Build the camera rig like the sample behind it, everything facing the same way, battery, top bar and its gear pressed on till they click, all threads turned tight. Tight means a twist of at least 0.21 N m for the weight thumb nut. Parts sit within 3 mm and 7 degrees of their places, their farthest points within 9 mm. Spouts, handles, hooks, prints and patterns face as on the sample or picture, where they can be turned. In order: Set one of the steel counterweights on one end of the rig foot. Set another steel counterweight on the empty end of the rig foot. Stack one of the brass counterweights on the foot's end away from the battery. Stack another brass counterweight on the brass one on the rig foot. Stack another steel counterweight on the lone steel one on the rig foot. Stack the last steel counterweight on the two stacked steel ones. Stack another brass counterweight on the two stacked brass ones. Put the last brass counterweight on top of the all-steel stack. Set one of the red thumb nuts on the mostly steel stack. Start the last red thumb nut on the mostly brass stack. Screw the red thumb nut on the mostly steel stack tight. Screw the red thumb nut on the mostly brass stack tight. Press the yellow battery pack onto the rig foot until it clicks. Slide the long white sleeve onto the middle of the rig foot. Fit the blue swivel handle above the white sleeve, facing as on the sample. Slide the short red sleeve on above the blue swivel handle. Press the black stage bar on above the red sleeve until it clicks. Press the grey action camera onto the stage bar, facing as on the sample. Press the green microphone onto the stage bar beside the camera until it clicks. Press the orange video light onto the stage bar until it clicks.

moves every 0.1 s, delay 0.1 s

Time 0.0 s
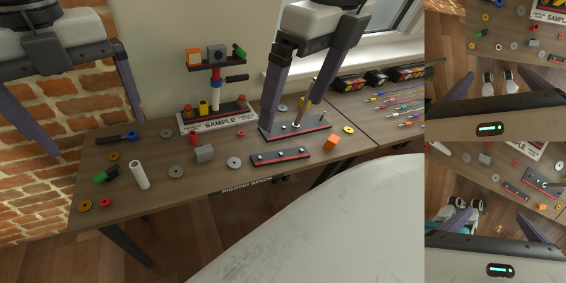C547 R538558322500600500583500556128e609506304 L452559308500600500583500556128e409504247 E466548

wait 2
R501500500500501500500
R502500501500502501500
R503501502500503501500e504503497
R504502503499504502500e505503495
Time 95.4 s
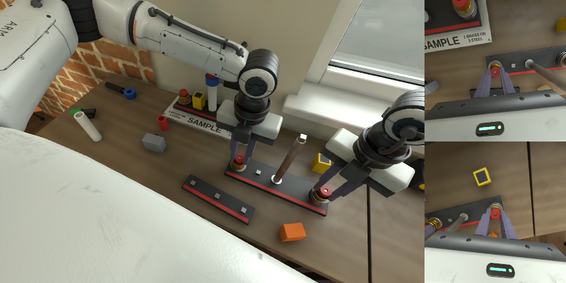C554 R570614295500600500560500420027e618538238 L519614318500600500587500450025e448527332 E528554

R500500500500558500500 L501500500500556500500
R500500500500558500500 L501500500500556500500
R500500500499558500500 L501500500500556500500e501500500
R500500500499558500500 L501500500500556500500
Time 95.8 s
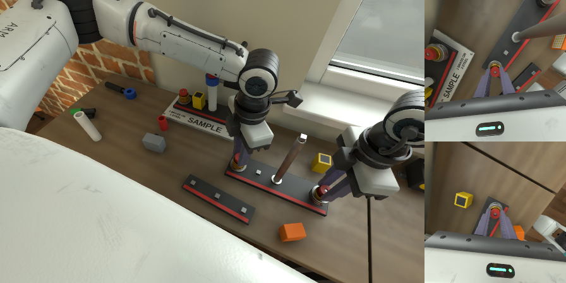C554 R571614295500600500477500403027e619538238 L519614318500600500519500402025e448527332 E528554

R500500500499558500500 L501500500500556500500
R500500500499558500500 L501500500500556500500e500499500
R500500500500558500500 L501500500500556500500
R500500500500558500500 L501500499500556500500
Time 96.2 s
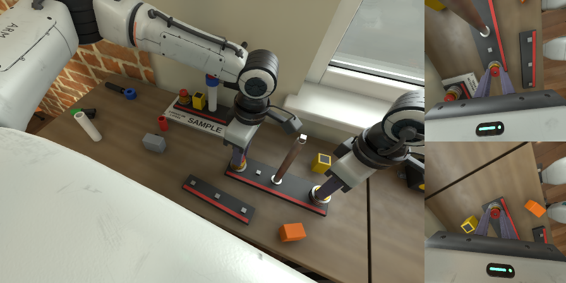C554 R571615295500600500416500446027e619540238 L519614318500600500448500415025e448527332 E528554

R500500500500558501500 L501500499500556500500e500499500
R500500500500558501500 L501500499500556500500
R500500500500558500500e500501500 L501500499500556500500
R500500500500558500500 L500500499500556500500
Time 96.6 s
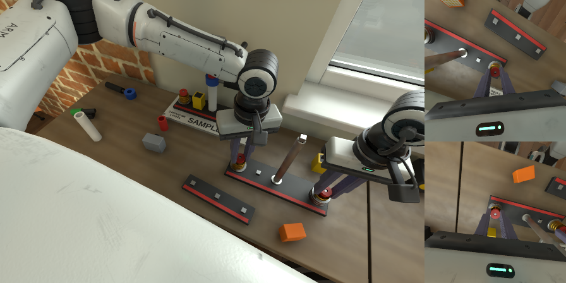C554 R571615295500600500409500541027e618542237 L519614318500600500400500493025e448527332 E528554

R500500500500558501500 L500500499500556500500e500500500
R500500500500558500500 L500500499500556500500
R500500500500558500500 L500500499500556500500
R500500500500558500500 L500500499500556500500e501500500
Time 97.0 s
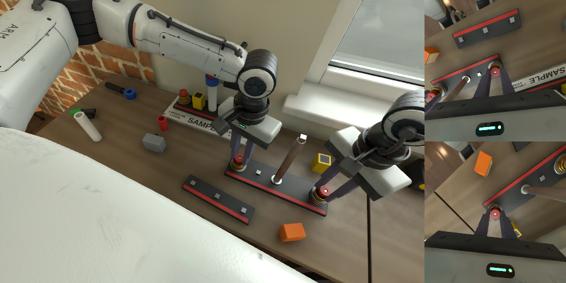C554 R571615295500600500473500596027e618543237 L519614318500600500429500570025e448528332 E528554

R500500500500554500510 L500500499500552500512
R500500500500534500500 L500500499500533500500
R500500500500512500500
hold
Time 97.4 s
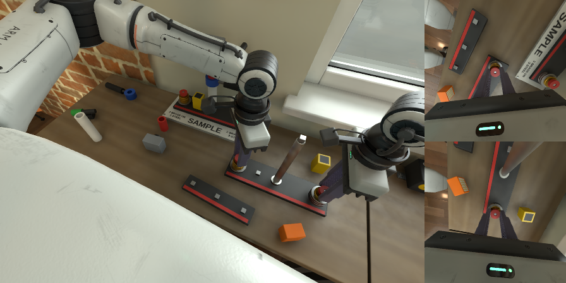C554 R571615295500600500534500594027e618545237 L519615318500600500481500598025e448529332 E528554

L500500500500500500500
hold
R500500500500496500500 L500500500501496500500
R500500500500476500500 L500500500500476500500e500498500
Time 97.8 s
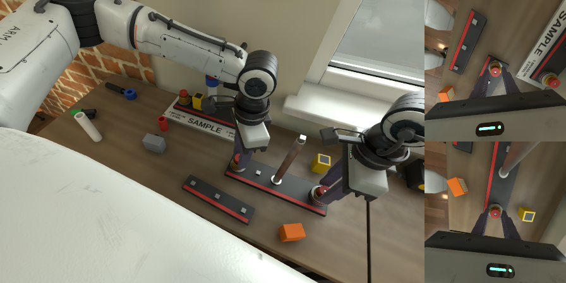C554 R571615295500600500535500594037e618545237 L519615318500600500482500598037e448529332 E528554

R500500500500454500500 L500500500500455500500
R500500500500444500500 L500500501500446500500e500499500
R500500499500442500500 L500500500500445500500
R500500499500442500500 L500500500500444500500e500499500
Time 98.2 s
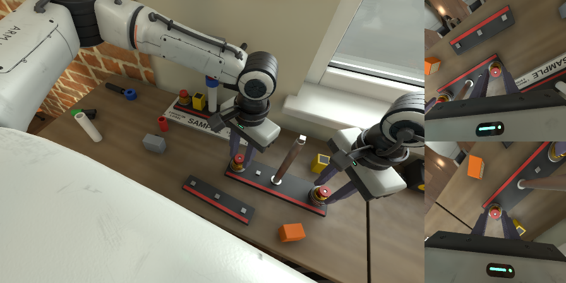C554 R571615295500600500468500595037e618544237 L520615318500600500425500566037e448528332 E528554

R500500500500442500500 L499500500500444500500
R500500501500442501500 L500500500500444500500e500499500
R500500500500442501500 L500500500500444500500
R500500500500442500500 L500500500500444500500e503498499
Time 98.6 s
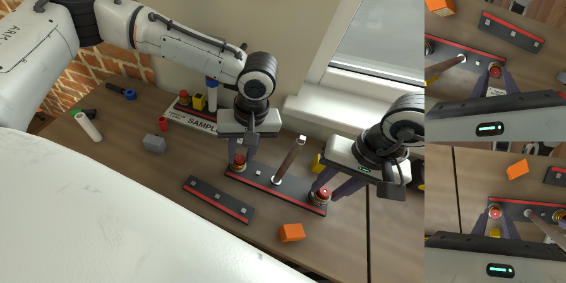C554 R571615295500600500407500536037e618543237 L519615318500600500401500488037e448528332 E528554

R500500500501442500500e501495500 L500500500500444500500
R500499500500442500500 L500499500499444500500
R500499500500442500500 L500499500499444500500
R499501500500442500500 L500501500500444500500
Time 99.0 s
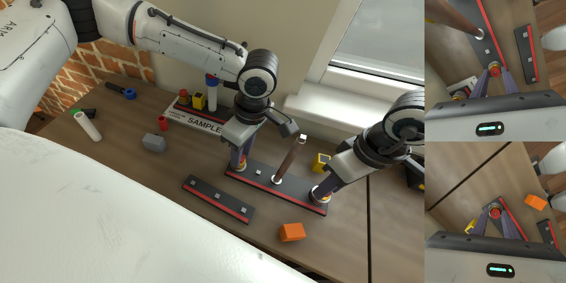C554 R571614295500600500408500460037e618540238 L519614318500600500435500424037e448527332 E528554

R500500500500442500500 L500501500500445500500
R500500500500442500500e501494500 L500500500500445500500e501498500
R500500500500442501500 L500500500500444501500
R500500500500442501500 L500500500500444500500
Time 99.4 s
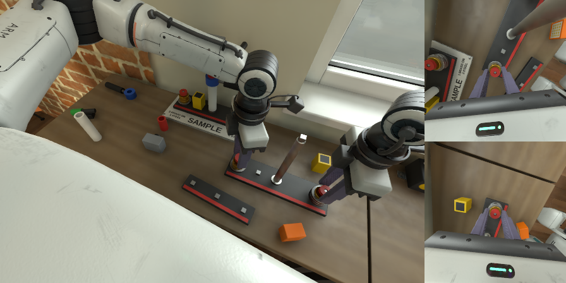C554 R570615295500600500483500401037e618539238 L519615318500600501525500403037e448527332 E528554

R501500500500442500500 L500500500500444500500e500500500
R500500500500442500500 L500500500499444500500
R500500500500442500500 L500500500500444500500e500498500
R500500500500442500500 L500500500500444500500
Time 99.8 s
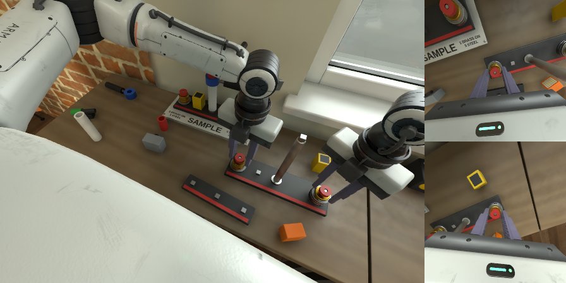C554 R571615295500600500565500424037e619538238 L519615318500600500589500455037e448527332 E528554

R500500500500442500500 L500499500500444500500e499498500
R500500500500442500500 L500500500500444500500
R500500500500446500463 L500500500500448500463
R500500500500466500500 L500500500500468500500e499498500
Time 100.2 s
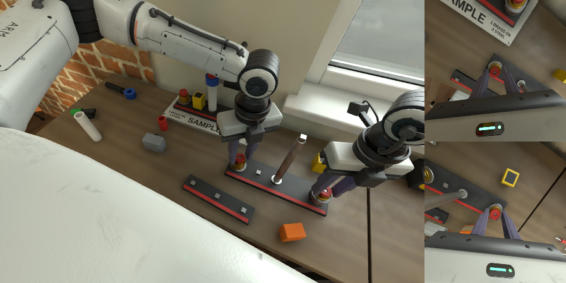C554 R571615295500600500600500501037e618537238 L519614318500600500593500536037e448527332 E528554

R500500500500488500500e501496499 L500500500500489500500
hold
hold
hold
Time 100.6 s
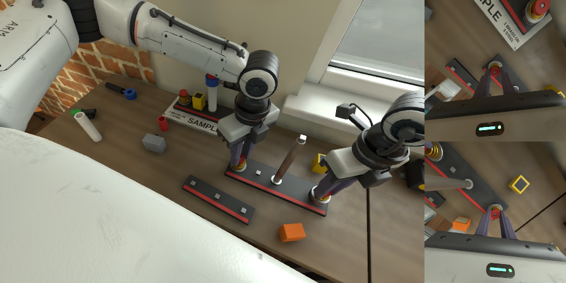C554 R571615295500600500598500521025e618536238 L519615318500600500585500553027e449527332 E528554

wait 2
R500500500500524500500 L500501500500524499500
R500500500500549500500 L500501500500547499500
R500500500500558500500 L500501500500555500500
R500500500500558500500 L500501500500556500500e500500500
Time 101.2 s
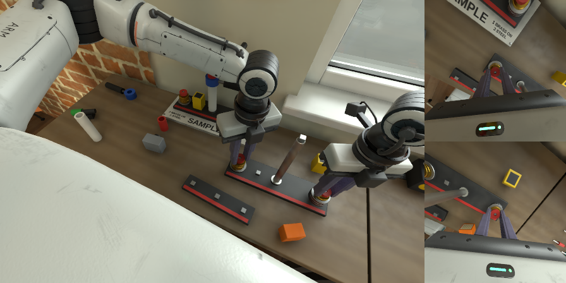C554 R570615295500600500599500485025e618537238 L519615318500600500598500521027e448527332 E528554

R500500500500558500500 L500501500500556499500
R500500500499558500500e500501500 L500501500500556500500
R500500500499558500500 L500501500500556500500
R500500500500558500500 L501501500500556500500e500499500
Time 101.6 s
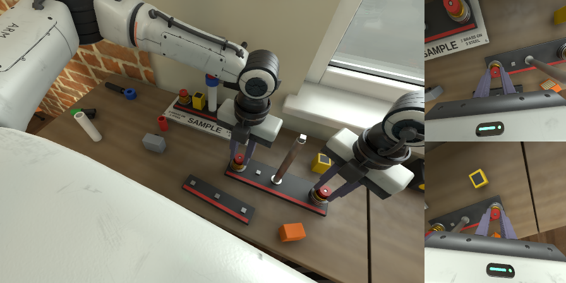C554 R570615295500600500551500414025e619538238 L519615318500600500581500441027e448527332 E528554

R500500500500558500500 L501501500500556500500
R500500500499558500500e500501500 L501501500500556500500
R500500500499558500500 L501501500500556500500
R500500500499558500500 L501501500500556500500e500500500
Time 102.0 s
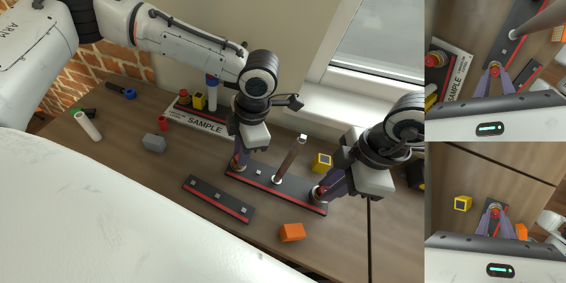C554 R571615295500600500467500406025e619539238 L519614318500600500509500400027e448527332 E528554

R500500500499558500500 L501501500500556500500
R500500500499558500500 L501501500500556500500
R500500500499559500500 L501501499500556500500e501500500
R500500500499559500500 L501501499500556500500
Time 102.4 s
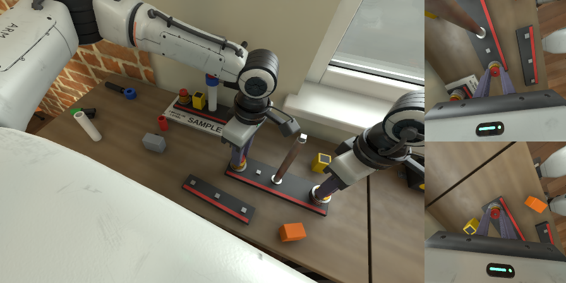C554 R571615295500600500406500465025e619540237 L519614319500600500431500427027e448528332 E528554

R500500500500558500500e500500500 L501501499500556500500
R500500500500558500500 L500501499500556500500
R500500500500558500500 L500501499500556500500e500500500
R500500500500558500500 L500501499500556500500
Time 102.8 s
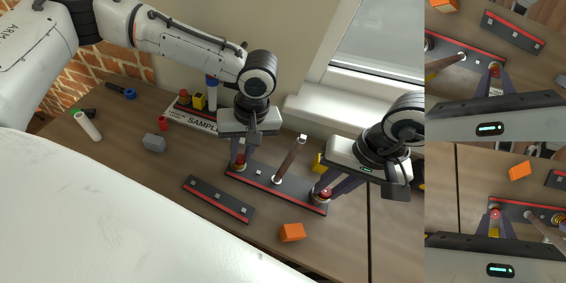C554 R571615295500600500414500551025e618541238 L519614318500600500400500504027e448528332 E528554

R500500500500558500500 L500501499500556500500e501499500
R500500500500558500500 L500501499500556500500
R500500500500558500500 L500501499500556500500
R500500500500554500512 L500501499500552500510e500500500
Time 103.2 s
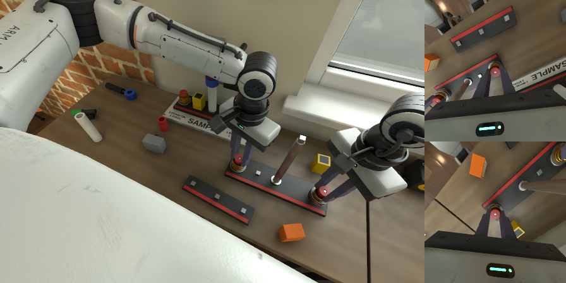C554 R571616295500600500484500599025e618544237 L519615318500600500437500577027e448529332 E528554

R500500500500534500500 L500501500500533500500
hold
R500500500500502500500
L500500500
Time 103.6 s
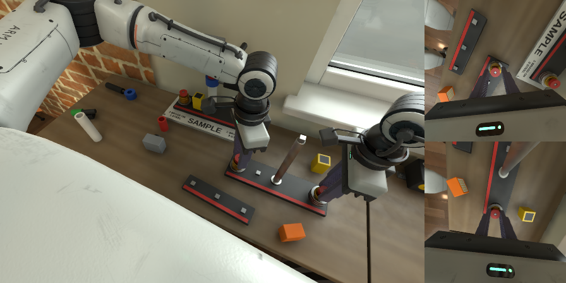C554 R571616295500600500536500593029e618545237 L519615318500600500482500598037e448528332 E528554

hold
R500500500500495500500 L500500500500496500500
R500500500500475500500 L500500500500477500500
R500500500500454500500 L500500500500456500500e500499500
